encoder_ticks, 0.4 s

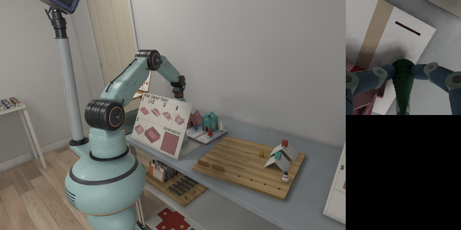R joints -20 55 69 -2 53 -65, 577 213 68, -3 0 -100, 8 100 -1, 23, tips 0 -20 146, 17 10 146, -16 9 146. Torso joints 306. Base. Camera -400 -899 701, 59 72 -38, 74 -66 -10
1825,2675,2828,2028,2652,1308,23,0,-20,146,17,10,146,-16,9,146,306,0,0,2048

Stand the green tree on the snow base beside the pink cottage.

1823,2685,2826,2021,2642,1315,9,0,-11,142,5,3,140,-4,2,139,306,0,0,2048
